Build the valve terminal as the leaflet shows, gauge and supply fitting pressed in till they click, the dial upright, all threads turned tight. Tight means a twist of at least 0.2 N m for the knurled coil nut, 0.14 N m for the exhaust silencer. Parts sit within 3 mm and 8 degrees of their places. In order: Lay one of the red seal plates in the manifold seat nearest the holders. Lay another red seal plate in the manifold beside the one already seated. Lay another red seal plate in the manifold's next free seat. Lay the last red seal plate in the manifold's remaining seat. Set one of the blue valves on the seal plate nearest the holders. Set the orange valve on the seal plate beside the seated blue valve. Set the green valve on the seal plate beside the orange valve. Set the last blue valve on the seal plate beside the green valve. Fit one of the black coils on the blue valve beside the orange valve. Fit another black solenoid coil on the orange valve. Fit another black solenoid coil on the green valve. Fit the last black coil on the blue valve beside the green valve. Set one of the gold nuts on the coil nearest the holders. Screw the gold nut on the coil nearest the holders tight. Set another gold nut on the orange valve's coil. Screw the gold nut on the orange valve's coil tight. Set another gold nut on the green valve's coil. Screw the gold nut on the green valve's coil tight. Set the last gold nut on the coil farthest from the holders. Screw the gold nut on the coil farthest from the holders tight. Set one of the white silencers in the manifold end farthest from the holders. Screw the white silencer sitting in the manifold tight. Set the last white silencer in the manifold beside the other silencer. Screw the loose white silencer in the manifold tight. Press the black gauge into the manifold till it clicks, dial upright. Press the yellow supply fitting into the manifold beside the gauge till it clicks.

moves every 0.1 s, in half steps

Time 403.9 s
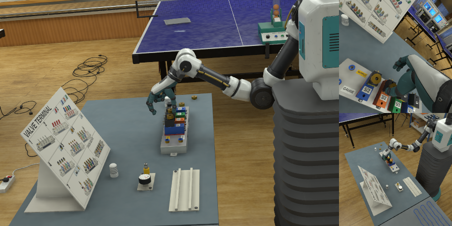C522 R478678694500600500400500505062t519503624i523580625m506579625r490540566l479539559e572661677

R481496513t498514500
R489496520t494515500
R499496525t491512499
R509498525t488508499
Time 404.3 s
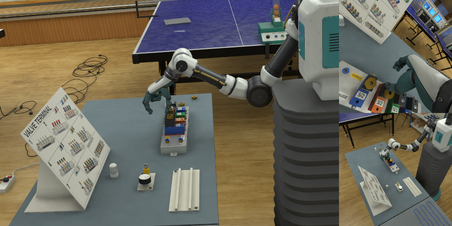C522 R475678697500600500400500506045t523519624i523580625m506579625r490540566l479539559e570660680

R519500518t488501500
R528500511t491496500
R529498500t494492501
R527500491t497489501
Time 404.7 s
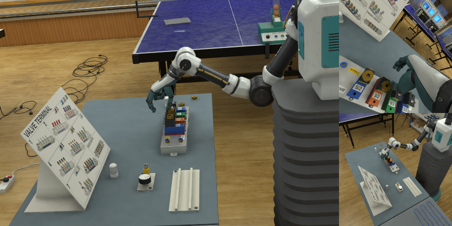C522 R479678700500600500400500505039t509525623i523580625m506579625r490540566l479539559e574661683

R523500484t501488501
R515500477t504488501
R505498474t508491501
R495496474t510495501
